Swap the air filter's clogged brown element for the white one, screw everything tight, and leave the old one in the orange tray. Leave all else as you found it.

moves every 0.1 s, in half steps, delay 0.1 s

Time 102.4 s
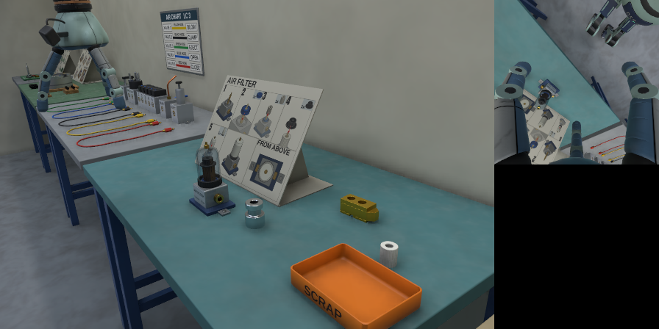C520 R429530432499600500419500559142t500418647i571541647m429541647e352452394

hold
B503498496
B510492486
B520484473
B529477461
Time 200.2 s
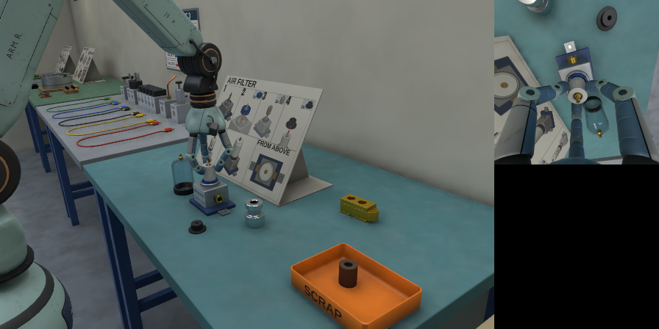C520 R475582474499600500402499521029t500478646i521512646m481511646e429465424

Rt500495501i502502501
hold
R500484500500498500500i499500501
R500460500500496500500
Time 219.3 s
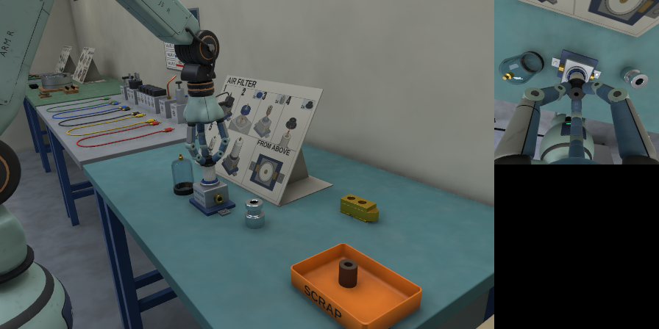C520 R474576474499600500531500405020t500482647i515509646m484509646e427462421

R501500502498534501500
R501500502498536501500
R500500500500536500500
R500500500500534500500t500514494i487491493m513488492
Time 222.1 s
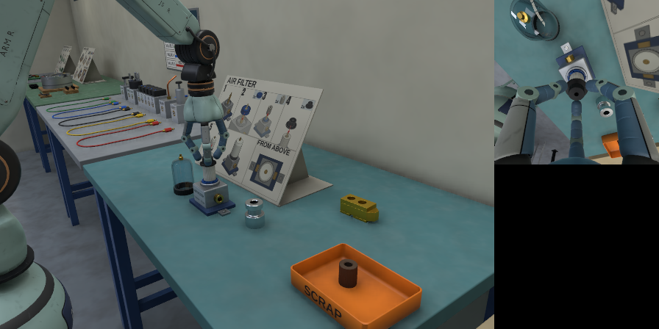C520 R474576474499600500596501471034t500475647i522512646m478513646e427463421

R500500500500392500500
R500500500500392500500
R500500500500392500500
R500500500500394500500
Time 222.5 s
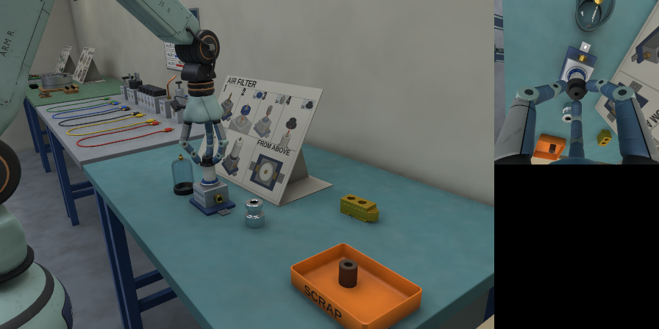C520 R474576474499600500586501551034t500475647i522512646m478513646e427463421

R500500500500394500500
R500500500502392499500
R500500500502392499500
R500500500499392498500
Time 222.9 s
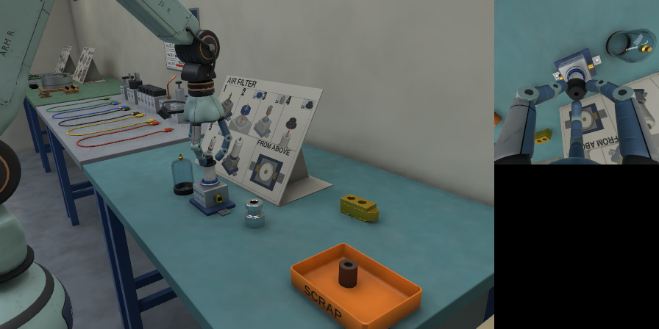C520 R474576474499600500523500597034t500475647i522512646m478513646e427463421

R500500500499394498500
R500500500500394500500
R500500500500392500500
R500500500500394500500
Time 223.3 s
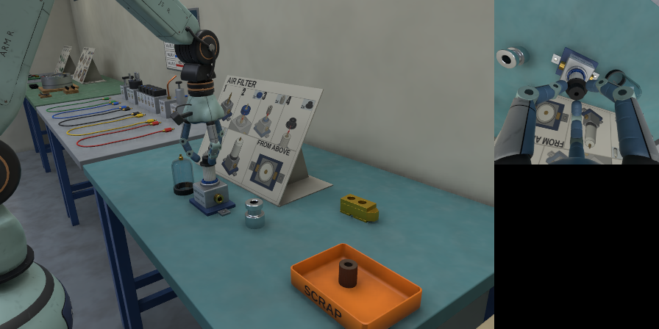C520 R474576474499600500453500588034t500475647i522512646m478513646e427462421

R500500500500394500500
R500500500500392500500
R500500500499392498500
R500500500501394497500
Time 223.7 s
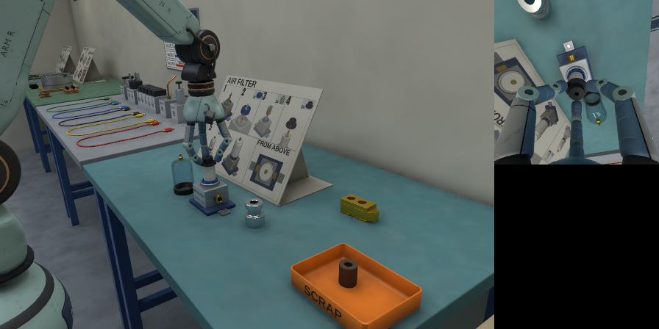C520 R474576474499600500401499516034t500475647i522512646m478513646e427463421

R500500500502392499500
R500500500500400500500
R500500500500440500500
R500500500500480500500
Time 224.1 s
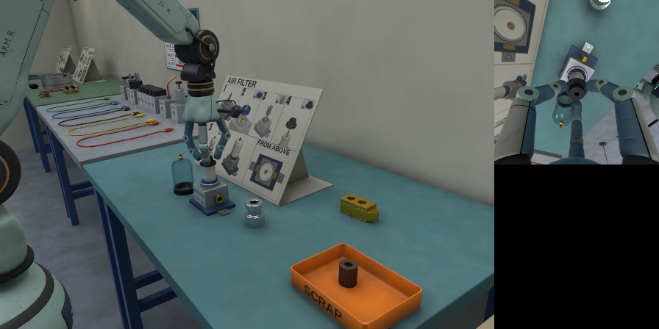C520 R474576474499600500417499445034t500475647i522512646m478513646e427463421

hold
hold
R500500500500504500500t500505500i496498500m504498500
R500500500500508500500
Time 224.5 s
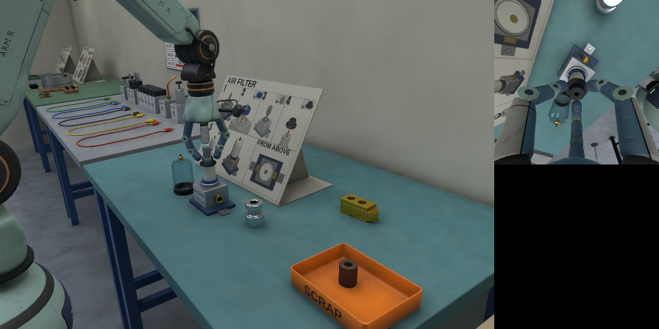C520 R474576474499600500419500442034t500475647i522512646m478513646e427463421

R500500500500516500500t500505500i496498500
R500500500500530500500t500505500i496498500m504498500
R500500500500562500500t500505500i496498500m504498500
R500500500500592500500t500500499i496498500m504498500
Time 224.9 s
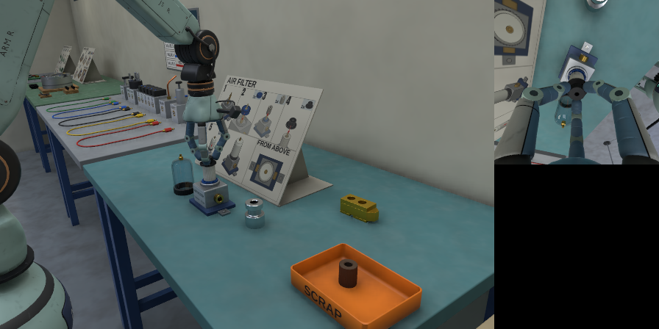C520 R474576474500600500409500459024t500481647i518510647m482510646e427462421

R500500500500604500500t500502499i499500500m500499500
R500500500500606500500t500507497i491497496m507495496
R500500500501606502500t500514495i484493492m513490492
R500500500501606502500t500517492i479490488m519488489
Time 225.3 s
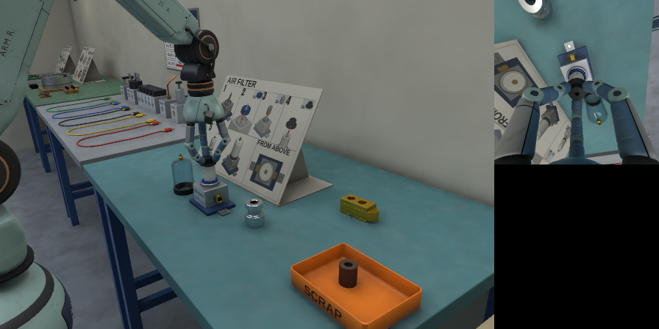C520 R475576474500600500407500536021t500482647i517509647m484510646e426462421

R498500501498606501500
R499500503498606501500m517489490
R499500503500608500500i481491489
R501500502502606499500
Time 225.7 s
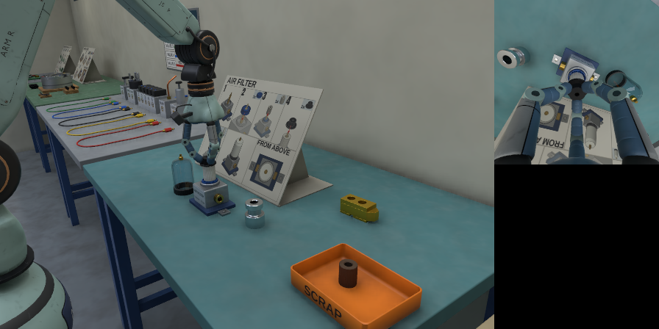C520 R474576474499600499462500593020t500483646i516508646m485510646e427463421

R501500502501606502500
R501500502501608502500
R501500502500608500500
R501500502500608500500
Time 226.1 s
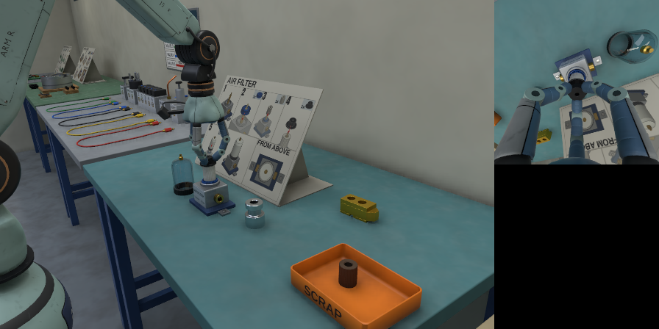C520 R474576474499600500542501591019t500483646i516508646m485510646e427463421

R501500502500608500500
R501500502500606500500
R503500501500606500500
R503500501500608500500
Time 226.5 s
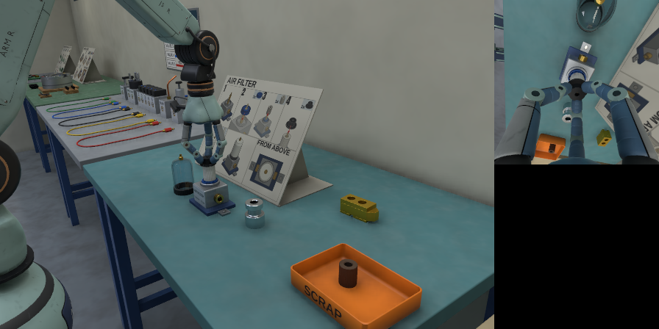C520 R474576474499600500595501532019t500483646i516508646m484510646e427463421

R503500501500606500500
R502500499500606500500i480492489m517488490
R502500499500608500500
R502500499500608500500
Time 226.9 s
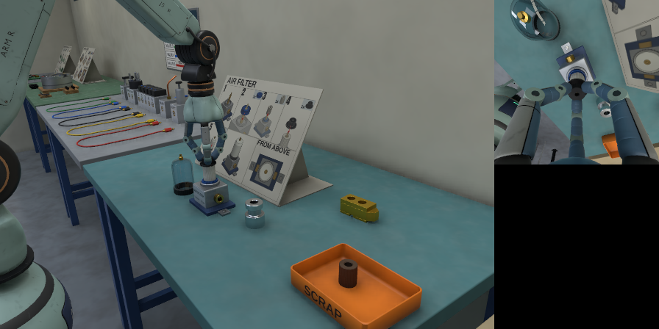C520 R474576474499600500593501462019t500483646i516508646m484510646e427463421

R502500499500608500500
R502500499499602498500
R500500500499578498500
R499500498500550500500
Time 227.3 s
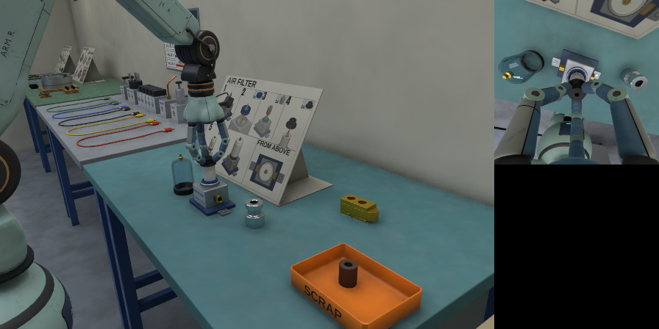C520 R474576474500600500530500405019t500483646i516509646m484509646e427463421

R499500498500536500500t500513494i483493491m515490491
R499500498500534500500
R499500498500536500500t500514493i481493490m517488490
R499500498500536500500t500515493i480492489m517488489
